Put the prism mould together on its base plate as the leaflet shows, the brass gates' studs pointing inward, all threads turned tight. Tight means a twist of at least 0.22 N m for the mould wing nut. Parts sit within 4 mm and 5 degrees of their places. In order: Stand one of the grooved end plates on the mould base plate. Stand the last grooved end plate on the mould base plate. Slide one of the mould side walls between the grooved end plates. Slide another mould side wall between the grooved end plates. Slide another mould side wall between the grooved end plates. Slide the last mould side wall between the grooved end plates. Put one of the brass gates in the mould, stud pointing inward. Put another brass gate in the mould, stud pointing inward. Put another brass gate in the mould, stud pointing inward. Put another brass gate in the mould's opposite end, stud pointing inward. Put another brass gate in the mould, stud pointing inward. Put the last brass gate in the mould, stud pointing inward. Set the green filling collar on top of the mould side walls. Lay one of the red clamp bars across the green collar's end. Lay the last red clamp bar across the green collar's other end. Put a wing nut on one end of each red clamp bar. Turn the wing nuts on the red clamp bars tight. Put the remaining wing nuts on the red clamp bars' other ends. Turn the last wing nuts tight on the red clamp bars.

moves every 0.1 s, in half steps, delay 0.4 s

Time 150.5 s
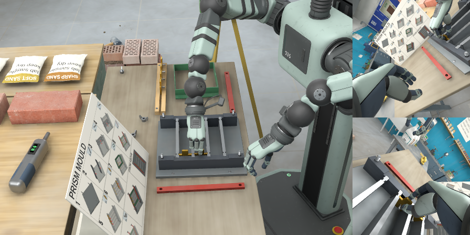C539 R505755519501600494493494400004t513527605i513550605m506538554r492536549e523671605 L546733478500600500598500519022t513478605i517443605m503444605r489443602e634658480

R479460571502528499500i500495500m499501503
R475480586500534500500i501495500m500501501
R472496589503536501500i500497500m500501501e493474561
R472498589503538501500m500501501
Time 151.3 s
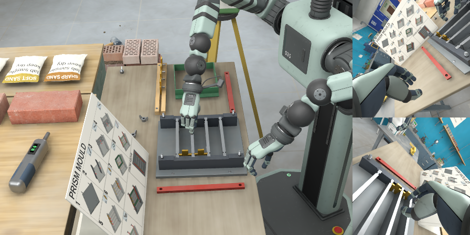C539 R500744536499600495469495405011t513523604i513556605m506536561r492534555e523658619 L546733478500600500598500519022t513478605i517443605m503444605r489443602e634658480

R472498591502538499500
R472498591502538499500
R472500589502538499500
R472500589502538499500
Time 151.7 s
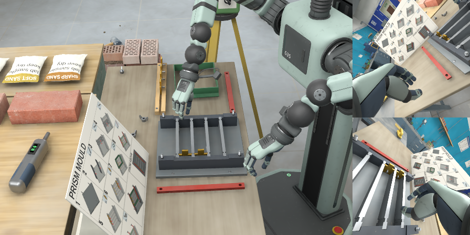C539 R494744555498600497444496417011t513523604i512556605m505537562r492534555e523653632 L546733478500600500598500519022t513478605i517443605m503444605r489443602e635658480

R472498589502536499500
R472498591502538499500e504498542
R472500591502538499500
R472500589502538499500
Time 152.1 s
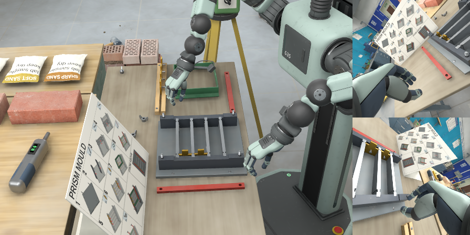C539 R488744574498600498423497436011t513523604i512556605m505537562r492534555e525650642 L546733478500600500598500519022t513478605i517443605m503444605r489443602e634658480

R472498591502538499500
R472498589502538499500
R472498589502536499500
R473500587502536499500
